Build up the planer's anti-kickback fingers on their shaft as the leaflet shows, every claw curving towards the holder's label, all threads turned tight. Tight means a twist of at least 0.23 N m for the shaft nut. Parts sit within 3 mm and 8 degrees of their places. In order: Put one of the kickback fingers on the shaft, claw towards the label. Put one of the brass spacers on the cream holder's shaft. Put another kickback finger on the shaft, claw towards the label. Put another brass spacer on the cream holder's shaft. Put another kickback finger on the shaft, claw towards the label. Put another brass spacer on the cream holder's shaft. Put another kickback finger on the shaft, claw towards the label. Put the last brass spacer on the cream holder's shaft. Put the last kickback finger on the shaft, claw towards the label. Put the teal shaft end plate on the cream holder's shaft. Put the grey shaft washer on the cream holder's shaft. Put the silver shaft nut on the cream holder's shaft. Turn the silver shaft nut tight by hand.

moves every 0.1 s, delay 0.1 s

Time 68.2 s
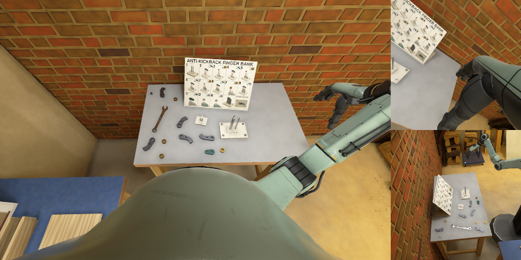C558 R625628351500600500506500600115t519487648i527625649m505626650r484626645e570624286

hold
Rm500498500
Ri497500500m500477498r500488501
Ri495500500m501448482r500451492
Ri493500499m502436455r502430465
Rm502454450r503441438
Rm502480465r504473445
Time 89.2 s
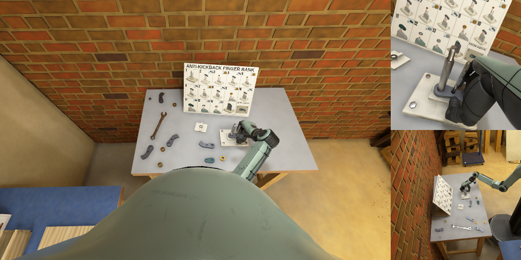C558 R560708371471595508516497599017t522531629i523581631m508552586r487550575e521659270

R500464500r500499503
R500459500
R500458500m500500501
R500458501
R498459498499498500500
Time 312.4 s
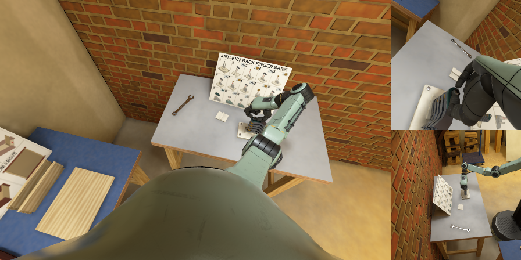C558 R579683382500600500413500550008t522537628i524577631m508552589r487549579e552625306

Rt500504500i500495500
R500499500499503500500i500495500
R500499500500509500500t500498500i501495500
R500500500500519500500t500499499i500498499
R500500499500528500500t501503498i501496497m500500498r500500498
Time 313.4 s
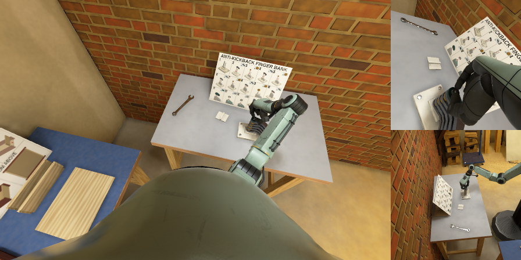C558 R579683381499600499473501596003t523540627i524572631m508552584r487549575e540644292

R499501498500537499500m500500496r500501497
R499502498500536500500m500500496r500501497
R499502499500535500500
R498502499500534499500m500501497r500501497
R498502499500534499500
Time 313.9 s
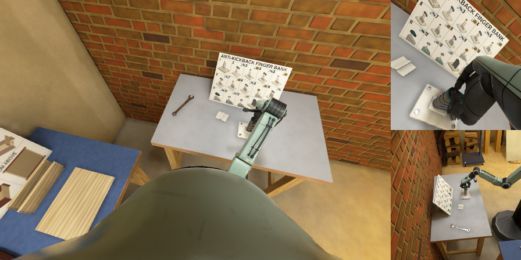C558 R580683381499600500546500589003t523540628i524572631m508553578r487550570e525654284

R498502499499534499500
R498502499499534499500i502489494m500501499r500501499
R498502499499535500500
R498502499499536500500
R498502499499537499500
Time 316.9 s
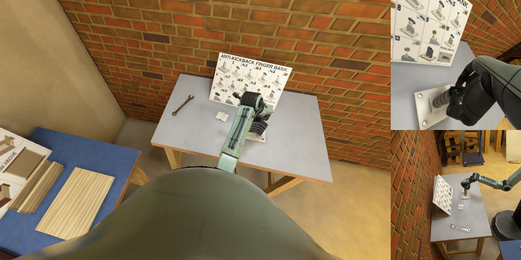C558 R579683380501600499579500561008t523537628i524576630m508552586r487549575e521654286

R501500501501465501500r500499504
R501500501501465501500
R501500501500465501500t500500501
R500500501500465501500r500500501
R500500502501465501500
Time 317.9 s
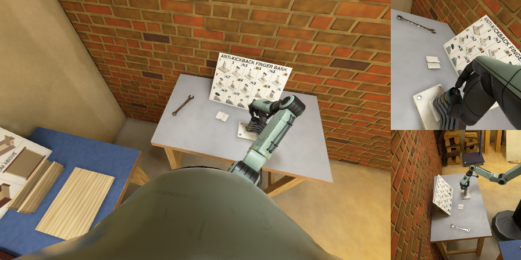C558 R579683382501600500455500589008t522537629i524576630m508552589r487549580e542642293

R499499501499463501500
R499499501499466501500
R499499501500469501500
R499499500500475501500
R499498499499486500500
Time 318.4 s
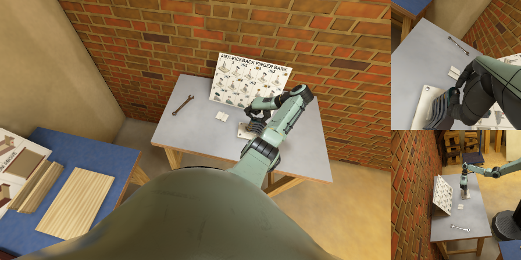C558 R579683382500600500412500547009t522537629i523577630m508552589r487549580e552624306

hold
R499499500500500500500
R500500500
Ri500499500
Rt500504499i500496500
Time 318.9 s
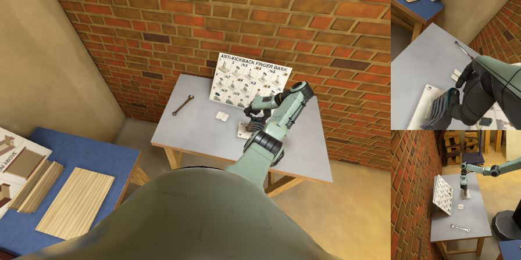C558 R579683382500600500410500544008t522537629i523577630m508552589r487549580e553623308

Ri501495500
R500500500500503500500i501495500
R500500500500507500500t500498500i501495500
R500500500500516500500t500499499i500499499
R500500500500526500500t501503498i501496498m500500498r500500498
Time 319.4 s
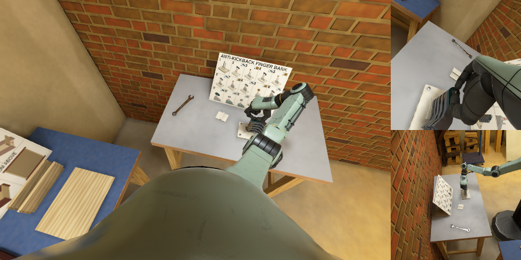C558 R579683382500600500417500555005t522537629i524571631m508552589r487549580e551627304

R501500499500531500500t501508496i501493496m500500496r500500496
R501500499500534500500t501510496i501492496
R501500499501538500500t501510496i501490495m500500496r500500496
R500500499501539499500t501509497m500500496r500500497
R500500499500539499500m500500496r500500497
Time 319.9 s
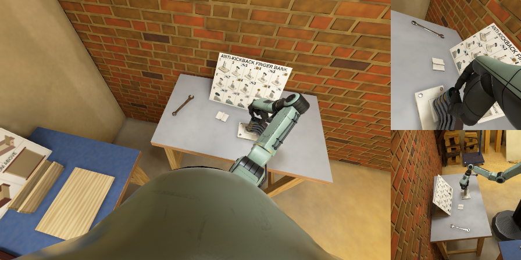C558 R579683382500600500462500593003t522540627i524571631m508552584r487549575e542642293

R500501499500538500500m500500496r500501497
R499501499500536500500m500500496r500501497
R499501499500535500500
R499501499500535499500i502489494m500501497r500501497
R499501498499535499500
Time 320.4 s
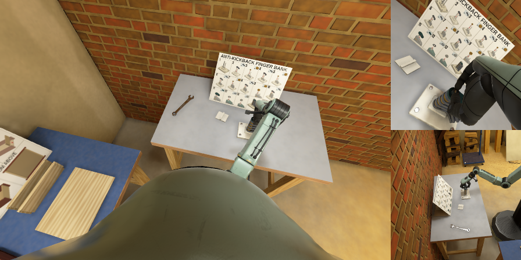C558 R579683381499600500537500593003t522540628i524571631m508552578r487550570e527653284

R499501499499535500500
R498501499500535500500m500501499r500501498
R498501499500535499500
R498501499499536499500
R498501499499536500500
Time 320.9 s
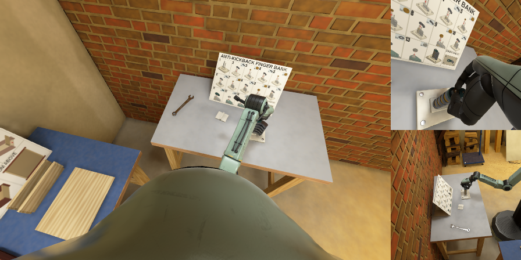C558 R579683381499600501583500555003t523540628i524571631m508554576r487551567e521654286

R498501499499537500500
R498501499499538500500
R498501500498539500500
R497501500498540500500
R497501500499541500500
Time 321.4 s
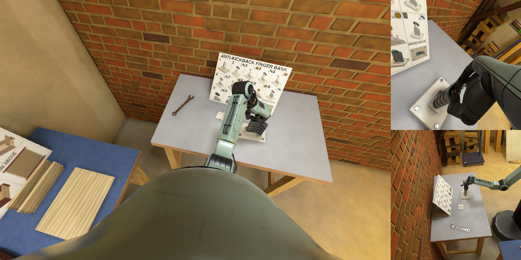C558 R579683380500600501598500478003t523540628i524571631m508554576r487551567e520644303

R498501500499537500500
R498501500499521500500
hold
hold
R499501500499500501500t500507498
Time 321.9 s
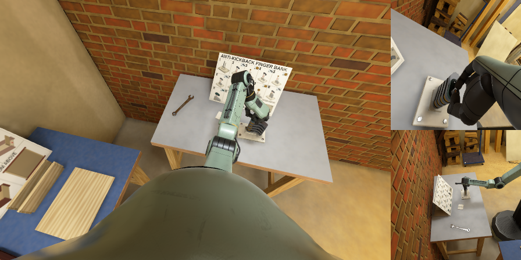C558 R578683380501600501584500446003t523540628i524571631m508554576r487551567e522636312

Rt500504499i501495497
Rt499500500i500500501
R499501500500499500500t500499500i500501500
R499501500500498500500
R499501500500494500500t500498500i500501500
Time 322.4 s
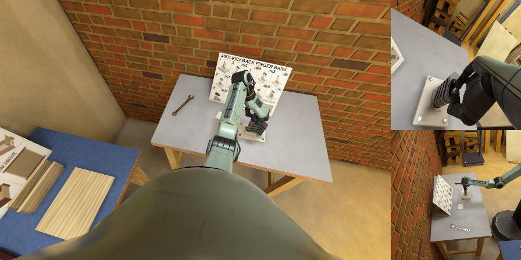C558 R578683380500600500585500447005t523539628i524572631m508554576r487551567e522636312

R500500500500489500500t500498500i500502500
R501500500500477500500t500497500i499503500
R501500500500466500500t500499500
R501500500500461500500
R502500500501460500500t500501500
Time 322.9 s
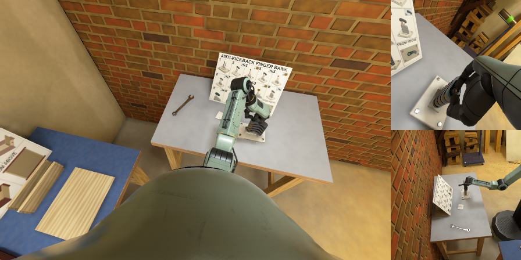C558 R578683380500600499599500485009t523537628i523576631m508554576r487551567e520644304

R501500500501460500500m500500501r500500501
R501500500501461500500
R501500501501463500500
R501500501501464500500m500499501r500499501
R501500501501464500500m500499505r500498504
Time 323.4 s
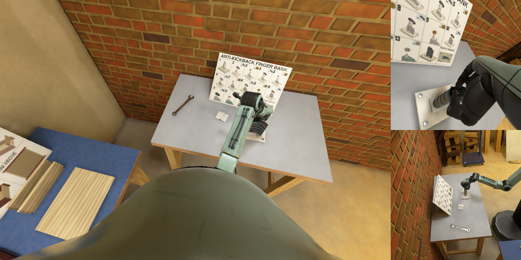C558 R579683381500600499583500555008t523538628i523576631m508554577r487551568e520653288

R501500501501465500500t500499501m500499506r500498506
R500500501501466501500m500499507r500499506
R500500501501466501500m500500505r500499505
R500500501500465501500m500500504r500499504
R500500501500464501500m500500503r500500503
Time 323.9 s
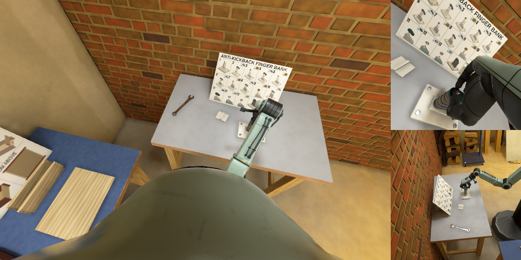C558 R579683381501600500532500595008t523537629i523576631m508552586r487549576e526654284

R501500501501470501500r500500502
R501499501501484501500m500500502r500500502
R500499500500495501500
Ri500500499
hold
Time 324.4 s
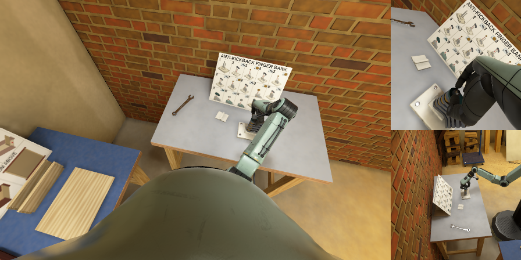C558 R579683381500600500497500600009t522537629i523576631m508552589r487548579e533650287

Rt500502500i501496500m500500501
Rt500504500i501495500
hold
Rt499498500i500495500
Rt500500499i500498499
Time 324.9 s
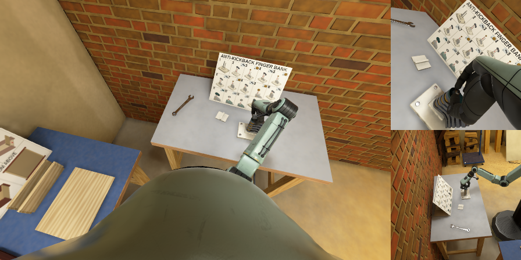C558 R579683381500600500497500600004t522538629i524572631m508552590r487548579e533650287

Rt501508495i502491495m500500497r500500498
R500501499500502500500t502517492i503485491m500499496r500500496
R500500499500505500500t502519490i503482489
R500500499500511500500t502518491m500500496r500500496
R500500499500520500500t502520490i503480488m500500496r500500497
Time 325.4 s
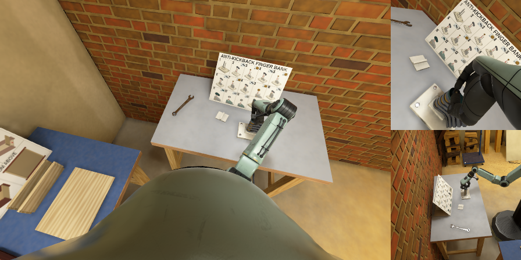C558 R579683381500600500506500600002t523540628i527570630m508552585r487548575e532651286

R499500499500526500500t502520490m500500496r500500497
R499500499500528500500m500500496r500501497
R499500499499526500500
R500501500499518499500t504519490m500500496r500501497
R500501500500511499500
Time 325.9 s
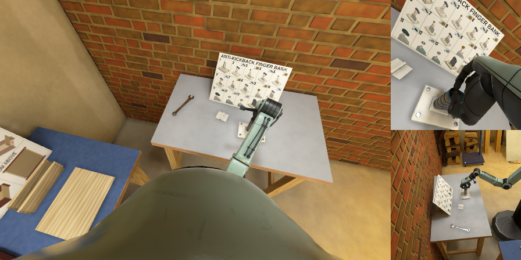C558 R579683381500600500549500587002t521540628i527570631m508552579r487549570e525654284

R500501499500509500500i502480487m500501498r500501497
R500501500499510500500
R500501499499510500500m500502499r500502499
R500501499500510500500
R500501499500510500500
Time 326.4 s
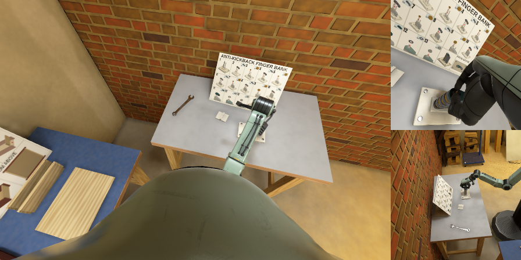C558 R579683381500600500562500579003t521540628i524571631m508553576r487551568e523654284

R501501498500510500500
R501501498500510500500
R501501498499510500500
R501501498499510500500
R501501498500510500500
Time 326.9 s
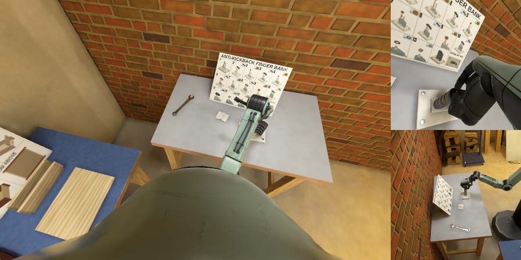C558 R579683381500600500576500565003t521540628i524571631m508554576r487552568e521654286

R501501497500510500500
R501501497499510500500
R501501497499510500500
R501501497500510500500
R501501497500510500500
